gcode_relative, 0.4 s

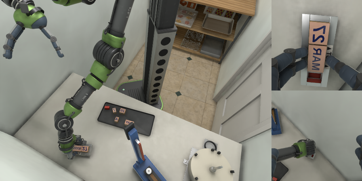R 472 392 542, 6 81 -58, 94 15 31, 126, tips 0 -75 146, 12 74 147, -12 74 147. L 493 583 50, -2 -2 -100, 29 96 -3, 31, tips 0 25 145, 12 -23 146, -12 -23 146. Base. Camera 231 835 896, -12 -54 -83, -98 21 1

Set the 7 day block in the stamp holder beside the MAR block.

T2 G91 G1 X-14.6 Y-12.0 Z21.4 A2.8 B-6.2 C19.8 S41.2
T2 M100 (thumb) 0.0 3.1 0.0
T2 M100 (index) 0.0 -3.7 0.0
T2 M100 (middle) 0.0 -3.7 0.1
